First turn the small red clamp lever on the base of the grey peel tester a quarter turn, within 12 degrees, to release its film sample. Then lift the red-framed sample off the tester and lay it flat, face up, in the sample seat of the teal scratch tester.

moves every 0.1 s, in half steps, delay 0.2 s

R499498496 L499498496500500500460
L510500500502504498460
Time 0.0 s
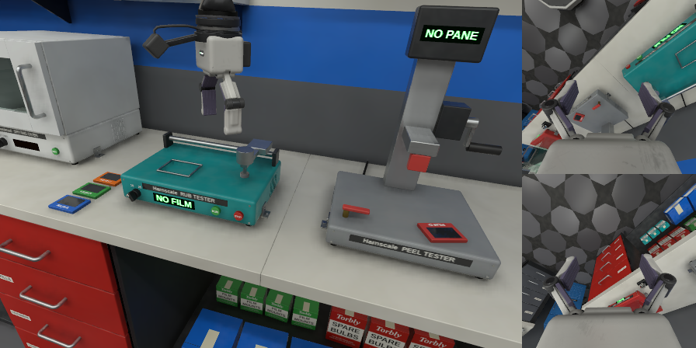C528 R620546240500600500454500589096e553468205 L484540372500600500454500589096e413460348

L532506507503510495460
L559512516503518493464
L578516522504524491500
L594522527505528487500
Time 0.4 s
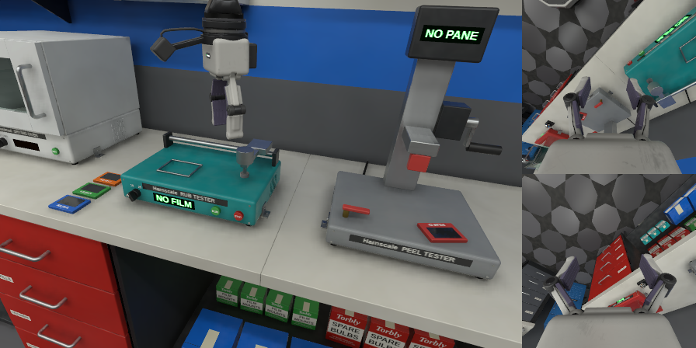C528 R620546240500600500454500589096e553468205 L488541373502600501458500591056e416459347

R497500497 L600526528505530485500
L600528529505530485500
L599530530505530485500
L598536528504530483500
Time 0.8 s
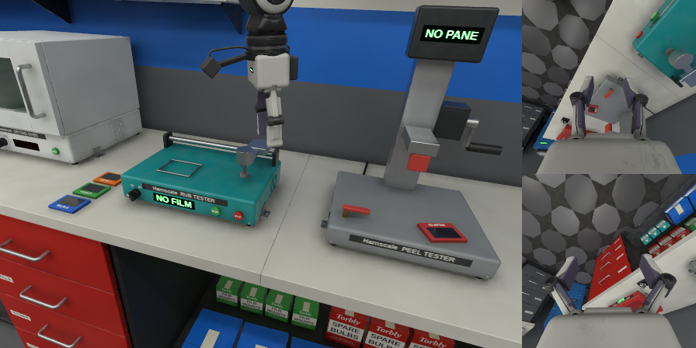C528 R620547240500600500454500589096e553468205 L508546379509600502476501597050e436456345

L600540528502530483500
L598544528502530483500
L594548527501530484500
L589558524501528484500
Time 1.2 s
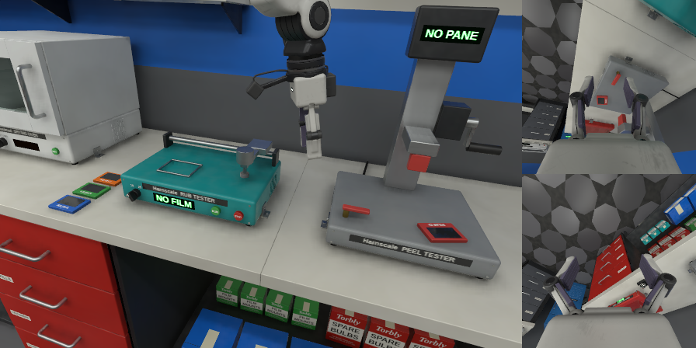C528 R620546240500600500454500589096e553467205 L528554385518598500497501600050e457462345

L585564523501526484500
L578572520501524485500
L569580518499522486500
L554584515499518488500
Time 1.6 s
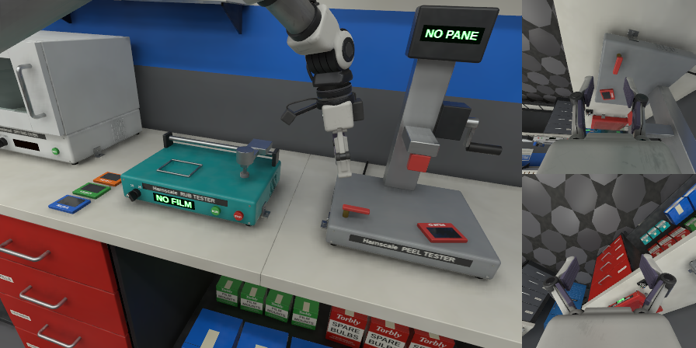C528 R620546240500600500454500589096e553467205 L546567390527596495516501599050e475477346

L539582510500514490500
L524570505501508494500
R497498497 L513558501501504496500
L504542499
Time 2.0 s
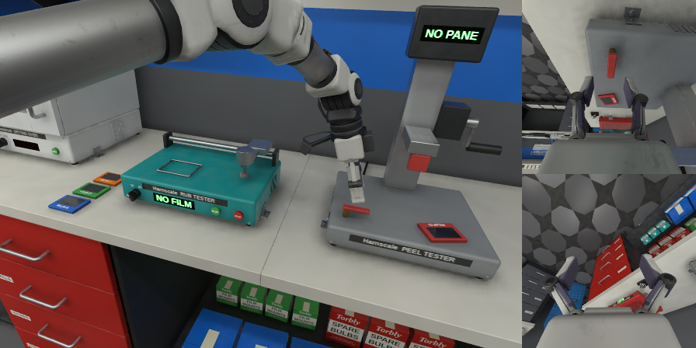C528 R620546240500600500454500589096e553467205 L557584393531594490528501596050e486497348

L499530496
L497514497
L497504497
hold
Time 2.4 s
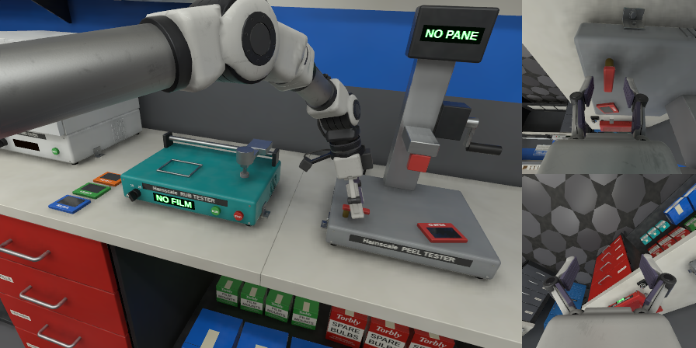C528 R620546240500600500454500589096e553467205 L558592394532594490529500596050e489506348

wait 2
L499496496500502500500
L497496495
L494494493
hold
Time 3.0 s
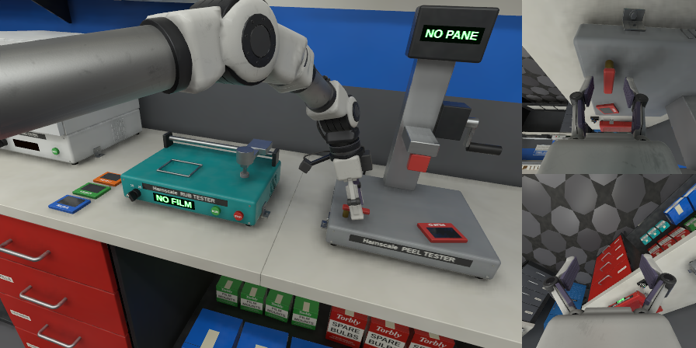C528 R620546240500600500454500589096e553467205 L558593394532594490530500595051e489507348

hold
hold
L501502496
L502506498500500500460
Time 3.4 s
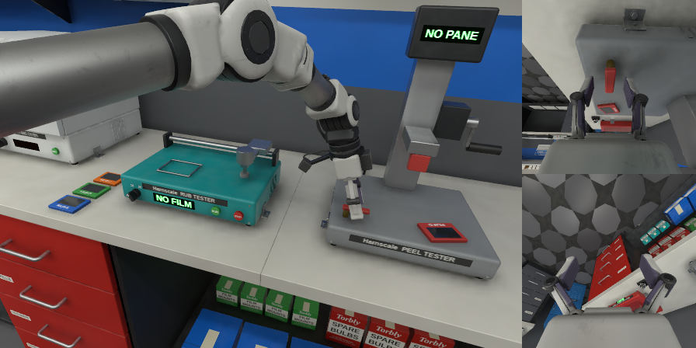C528 R620546240500600500454500589096e553467205 L558592393532594490530500595050e489506348

L502504498500500500460
L499500496500500500460
L497498495500500500474
hold
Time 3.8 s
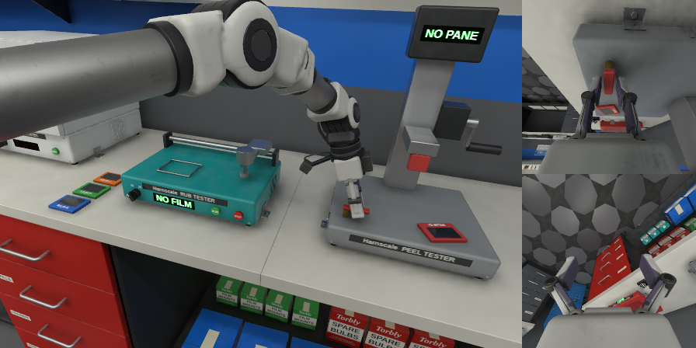C528 R620546240500600500454500589096e553467205 L558593393532594489530500595016e490508348

hold
L497498497502498500500
L498498498502484500500
L498498502500468500500
L498498502500460500500
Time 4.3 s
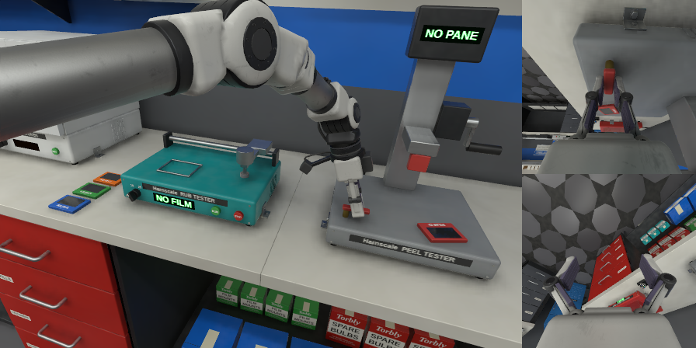C528 R620546240500600500454500589096e553467205 L558593394532594490529500596016e490507348

L499498504500458500500
L497498505500458500500
L497498503500458500500
L497498503500458500500
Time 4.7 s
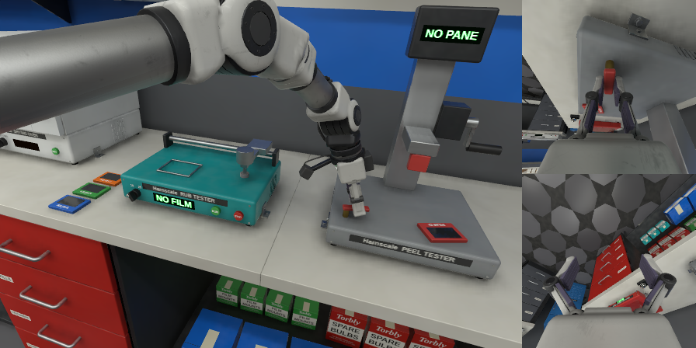C528 R620546240500600500454500589096e553467205 L559593395534594499502500600016e489504348

L497498503500458500500
L495498503500458500500
L495498503500456500500
L495498503500456500500
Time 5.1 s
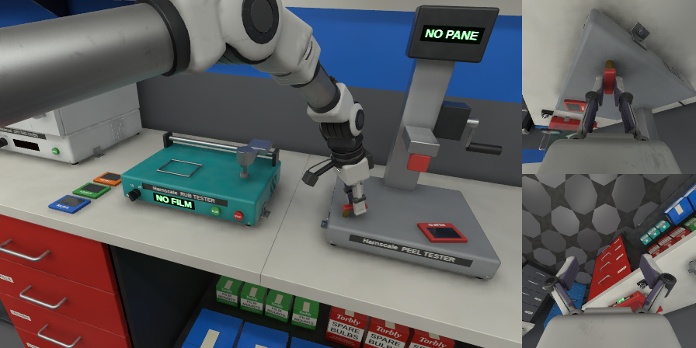C528 R620546240500600500454500589096e553467205 L558593397533594509474500596016e490500346

L492498502500456500500
L492498502500458500500
L492498502498458500500
L492498502498458500500
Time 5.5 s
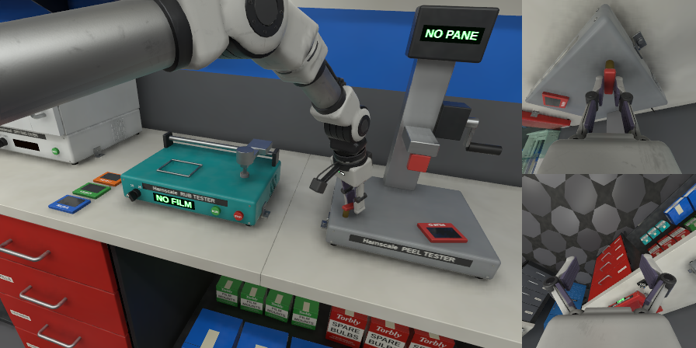C528 R620546240500600500454500589096e553467205 L558593398529594519446500584016e491499345

L492498500500456500500
L492498500500456500500
L492498500500458500500
L489498498498458500500
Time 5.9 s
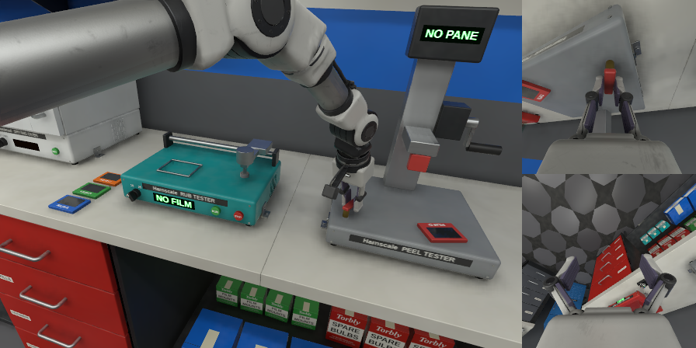C528 R620546240500600500454500589096e553467205 L557593399522594527424500565016e492498343

L489498498498458500500
L491498498500462500500
L493498495500470500500
L495498495500482500500
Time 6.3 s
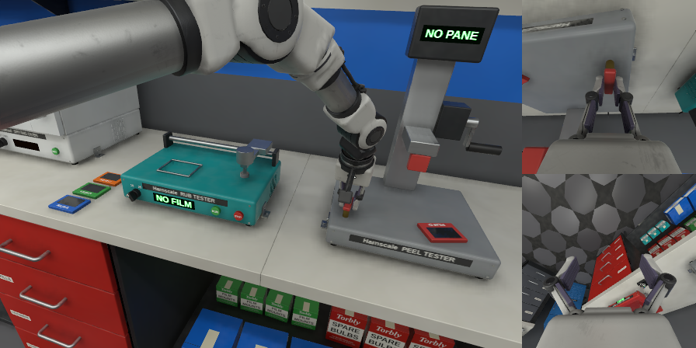C528 R620546240500600500454500589096e553467205 L555593400514594531409500541016e494499341

hold
hold
L497498495500498500518
hold
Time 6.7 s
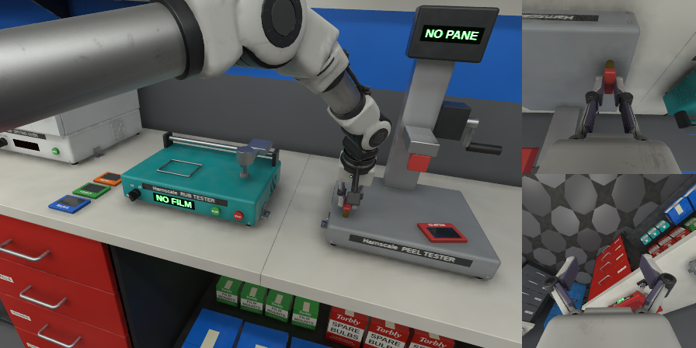C528 R620546240500600500454500589096e553467205 L555593400511594533405500532016e496500340

hold
hold
L497492497498498500540
L498472492496494501540
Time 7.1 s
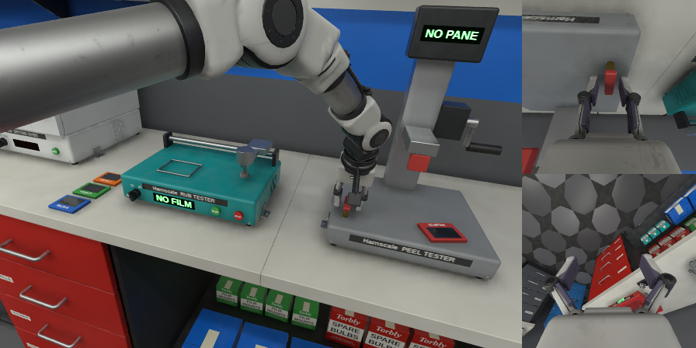C528 R620546240500600500454500589096e553467205 L555593400510594533405500531034e496500340

L499452486492486502539
L499446476488476503500
L499454465484468503500
L500466461480464502500
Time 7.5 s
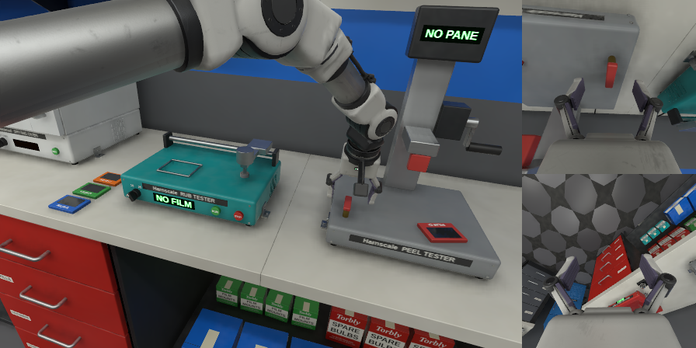C528 R620546240500600500454500589096e553467205 L555588398508595530403500524084e495498340

L499478459480464500500
L499488459480464500500
L499492459480464500500
L499496457479464498500
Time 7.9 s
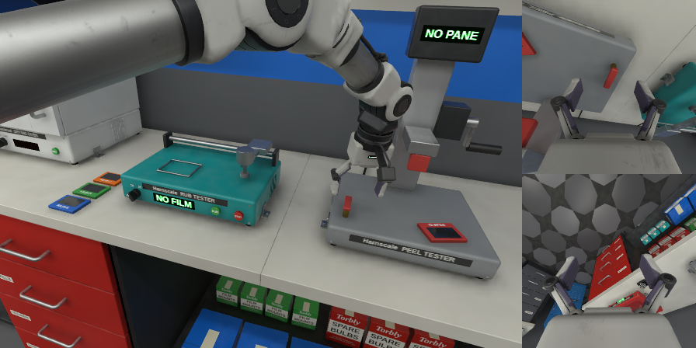C528 R620546240500600500454500589096e553467205 L555582391501598518400501500084e496496338

L501496457479464496500
L501498457480464494500
L501500459480464494500
L502500463482464492500
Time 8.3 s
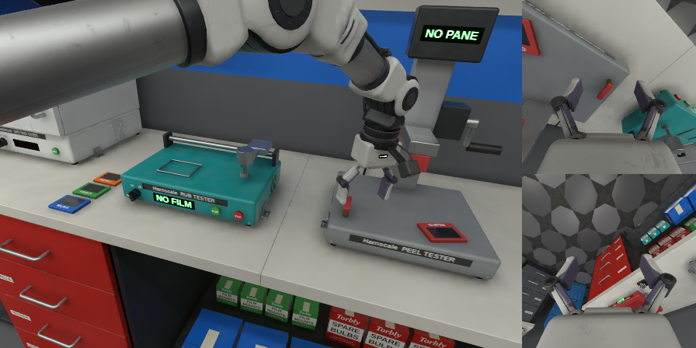C528 R620546240500600500454500589096e553467205 L556581383499600504403500474084e497496337

L503500465482464492500
L503500467481464490500
L506500470481464490500
L509500474483464487500
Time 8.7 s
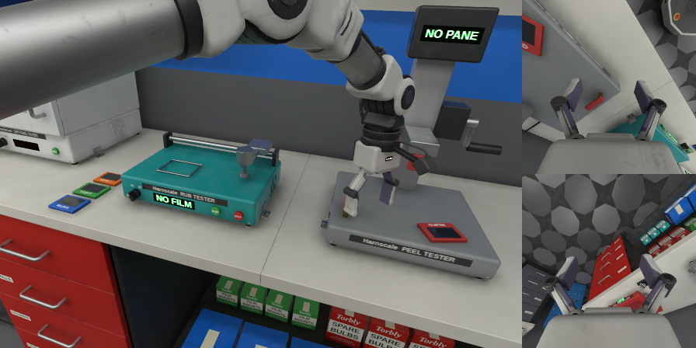C528 R620546240500600500454500589096e553467205 L557581376505600492413500451084e496494337

L509502477485464487500
L512500481486464485500
L513500485486464485500
L516500490486466485500
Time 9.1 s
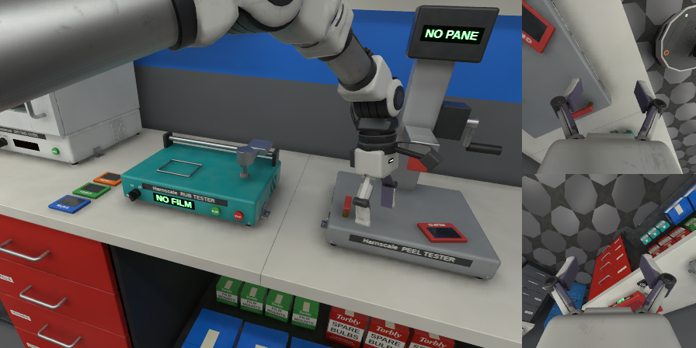C528 R620546240500600500454500589096e553467205 L559582371516597484429500430084e494491338

L518500496488466484500
L521500502490464482500
L522500506492464481500
L525500511492464481500
